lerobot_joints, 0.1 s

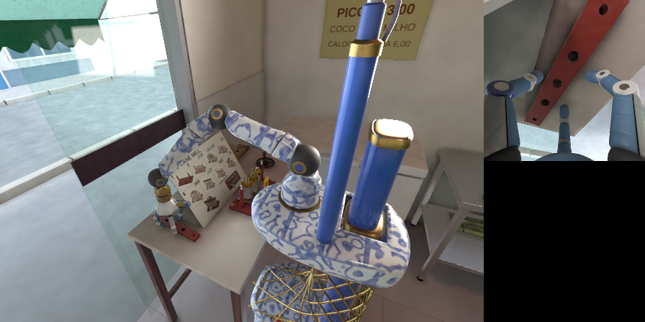R joints 1 64 40 85 -50 50 -27, 545 216 28, 0 -1 -100, 11 99 -1, 75, tips 0 -46 146, 39 23 146, -39 23 146. Torso joints 591. Base. Camera -73 686 772, 41 -75 -53, -89 -46 -4
{"j1.pos": 1.4, "j2.pos": 64.4, "j3.pos": 40.2, "j4.pos": 84.8, "j5.pos": -50.0, "j6.pos": 50.0, "j7.pos": -27.5, "grip.pos": 53, "thumb_x.pos": 0.0, "thumb_y.pos": -45.9, "thumb_z.pos": 146.4, "index_x.pos": 39.4, "index_y.pos": 22.7, "index_z.pos": 146.3, "middle_x.pos": -39.2, "middle_y.pos": 22.8, "middle_z.pos": 146.1, "t1.pos": 590.5, "forward.pos": 0.0, "left.pos": 0.0, "turn_left.pos": 0.0}

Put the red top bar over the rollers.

{"j1.pos": 0.9, "j2.pos": 65.5, "j3.pos": 39.4, "j4.pos": 84.4, "j5.pos": -50.6, "j6.pos": 48.9, "j7.pos": -27.1, "grip.pos": 53, "thumb_x.pos": 0.0, "thumb_y.pos": -46.5, "thumb_z.pos": 146.4, "index_x.pos": 39.7, "index_y.pos": 22.8, "index_z.pos": 146.3, "middle_x.pos": -39.5, "middle_y.pos": 22.9, "middle_z.pos": 146.1, "t1.pos": 590.5, "forward.pos": 0.0, "left.pos": 0.1, "turn_left.pos": 0.0}
